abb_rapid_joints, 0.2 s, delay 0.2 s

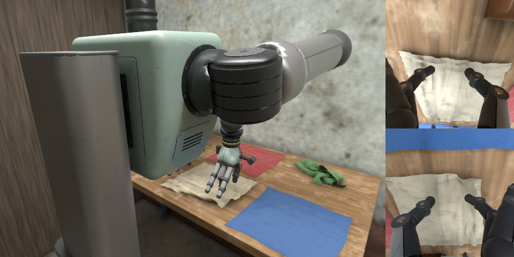R joints 100 10 -119 120 -61 -4 15, 362 -29 56, -1 0 -100, -100 -1 1, 54, tips 0 -36 145, 23 100 131, 0 35 147, -23 101 131. L joints 99 43 -122 132 -67 -11 -4, 360 198 56, -1 1 -100, 100 1 -1, 54, tips 0 37 145, 23 -103 129, 0 -35 147, -23 -103 129. Torso joints 781. Base. Camera -287 -435 520, 71 63 -32, 66 -75 -2
T_ROB_R: MoveAbsJ [100.3,10.5,-118.9,120.1,-61.4,-3.9,15.4], vmax, fine, tool0;
T_ROB_R: g_MoveTo 54.0;
T_ROB_R: Set_thumb [0.0,-36.5,145.1];
T_ROB_R: Set_index [23.0,100.1,131.4];
T_ROB_R: Set_middle [0.0,35.2,146.9];
T_ROB_R: Set_ring [-23.0,101.0,130.7];
T_ROB_L: MoveAbsJ [99.0,42.5,-121.5,131.7,-66.7,-11.2,-4.3], vmax, fine, tool0;
T_ROB_L: g_MoveTo 54.1;
T_ROB_L: Set_thumb [0.0,36.8,144.7];
T_ROB_L: Set_index [23.0,-102.9,128.9];
T_ROB_L: Set_middle [0.0,-34.9,146.6];
T_ROB_L: Set_ring [-23.0,-102.5,128.9];
Set_torso [781.2];
Set_base [0.0,0.0,0.0];

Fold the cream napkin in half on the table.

T_ROB_R: MoveAbsJ [100.0,11.0,-119.5,116.5,-60.7,-2.6,11.6], vmax, fine, tool0;
T_ROB_R: g_MoveTo 54.3;
T_ROB_R: Set_thumb [0.0,-36.9,145.1];
T_ROB_R: Set_index [23.0,103.0,128.5];
T_ROB_R: Set_middle [0.0,35.6,146.9];
T_ROB_R: Set_ring [-23.0,102.8,129.0];
T_ROB_L: MoveAbsJ [99.4,41.4,-122.1,127.1,-65.3,-9.3,-7.5], vmax, fine, tool0;
T_ROB_L: g_MoveTo 54.7;
T_ROB_L: Set_thumb [0.0,36.9,144.7];
T_ROB_L: Set_index [23.0,-102.8,129.1];
T_ROB_L: Set_middle [0.0,-34.8,146.7];
T_ROB_L: Set_ring [-23.0,-102.6,128.8];
Set_base [0.0,0.1,0.0];
